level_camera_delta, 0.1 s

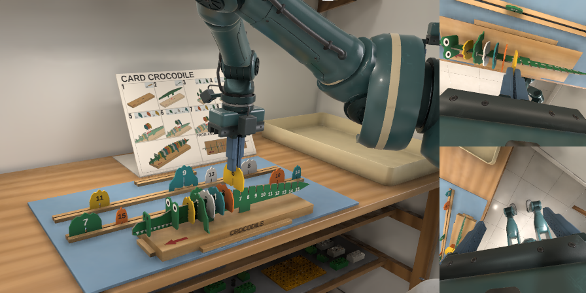R 524 139 1003, 0 100 0, 97 0 -24, 110. L 45 321 871, 0 100 1, 82 0 58, 2. Base. Camera 469, 1 31 95, 100 -4 0

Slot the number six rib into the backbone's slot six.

R500500500 L500513501500500500498 B500500500
